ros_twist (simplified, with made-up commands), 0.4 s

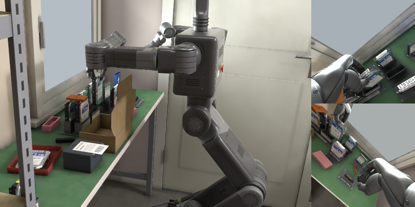R 346 -345 991, 0 0 -100, 97 24 0, 26, tips 15 28 124, 21 68 125, 4 69 125, -13 64 122, -27 66 110. L 502 -60 970, 1 0 -100, -100 -3 -1, 18, tips 17 -29 124, 20 -62 125, 5 -61 126, -12 -60 122, -28 -58 109. Base. Camera -247 1502 1452, 26 -91 -33, -96 -29 5

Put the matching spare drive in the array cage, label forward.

right_twist: {linear: {x: -0.001, y: 0.000, z: 0.000}, angular: {x: 0.00, y: 0.00, z: 0.00}}
right_gripper: {position: 0.011}
right_thumb: {thumb_x: 0.000, thumb_y: 0.000, thumb_z: 0.000}
right_index: {index_x: 0.000, index_y: 0.000, index_z: 0.000}
right_middle: {middle_x: 0.000, middle_y: 0.000, middle_z: 0.000}
right_ring: {ring_x: 0.000, ring_y: 0.000, ring_z: 0.000}
right_little: {little_x: 0.000, little_y: 0.000, little_z: 0.000}
left_twist: {linear: {x: -0.014, y: 0.132, z: -0.020}, angular: {x: -0.01, y: 0.00, z: -0.06}}
left_gripper: {position: 0.003}
left_thumb: {thumb_x: -0.003, thumb_y: 0.000, thumb_z: 0.002}
left_index: {index_x: 0.000, index_y: 0.000, index_z: 0.002}
left_middle: {middle_x: 0.000, middle_y: 0.000, middle_z: 0.000}
left_ring: {ring_x: 0.000, ring_y: 0.000, ring_z: 0.000}
left_little: {little_x: 0.000, little_y: 0.000, little_z: 0.000}
cmd_vel: {linear: {x: 0.000, y: 0.000}, angular: {z: 0.000}}
